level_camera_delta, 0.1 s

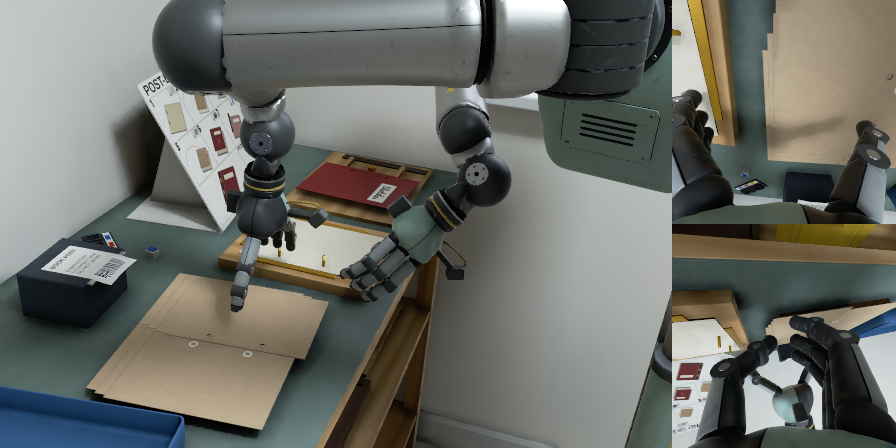R 66 580 949, -72 70 -6, -7 -15 -99, 14, tips 0 -17 145, 23 15 147, 0 15 147, -23 15 147. L -89 595 972, -5 100 5, -25 3 -97, 126, tips 0 92 134, 23 -91 136, 0 -91 136, -23 -90 136. Base. Camera 654, 2 46 89, 100 -5 0

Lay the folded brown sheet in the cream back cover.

R473507502500500500501t500500500i500500499m500500500r500500500 L486503455501498503500t500500500i500500500m500500500r500500500 B500500500
